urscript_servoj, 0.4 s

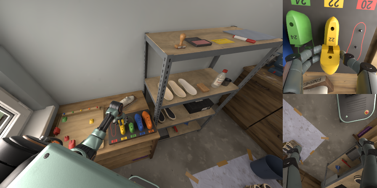R joints -45 8 132 0 -86 -76, 182 -280 937, 1 -10 -100, 15 98 -10, 126, tips 0 -75 146, 12 74 147, -12 74 147. L joints 6 14 86 13 -91 -55, 454 328 908, 2 1 -100, -59 81 -1, 37, tips 0 28 145, 12 -24 146, -12 -28 146. Torso joints 917. Base. Camera 127 29 1680, 65 24 -72, 35 -94 0
servoj([-0.7853, 0.1463, 2.2953, 0.0035, -1.5049, -1.3181]) # right
rq_move(0) # right
set_thumb([0.000, -0.075, 0.146]) # right
set_index([0.012, 0.074, 0.147]) # right
set_middle([-0.012, 0.074, 0.147]) # right
servoj([0.1024, 0.2416, 1.5057, 0.2332, -1.5870, -0.9556]) # left
rq_move(180) # left
set_thumb([0.000, 0.028, 0.145]) # left
set_index([0.012, -0.024, 0.146]) # left
set_middle([-0.012, -0.028, 0.146]) # left
set_torso([0.917])
set_base([0.000, 0.000, 0.0000])

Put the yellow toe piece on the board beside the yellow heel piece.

servoj([0.1042, 0.2349, 1.4745, 0.2262, -1.5579, -0.9622]) # left
rq_move(210) # left
set_thumb([0.000, 0.009, 0.139]) # left
set_index([0.012, -0.009, 0.141]) # left
set_middle([-0.012, -0.012, 0.141]) # left
set_base([0.000, 0.000, -0.0001])
